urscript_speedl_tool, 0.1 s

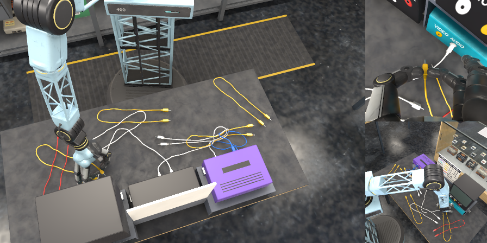R -278 1314 344, 27 90 -35, -64 -10 -76, 6, tips 0 -17 158, 30 94 176, 0 12 160, -30 94 177. Base. Camera 1374, 5 91 41, 100 -6 0

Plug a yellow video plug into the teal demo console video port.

speedl(in_tool([0.021, -0.013, 0.018, -0.18, 0.24, 0.33]), a=5)
rq_move(255)
set_thumb([0.000, 0.020, -0.010])
set_index([0.000, 0.000, 0.000])
set_middle([0.000, -0.030, -0.030])
set_ring([0.000, 0.000, 0.000])
set_base([0.000, 0.000, 0.00])
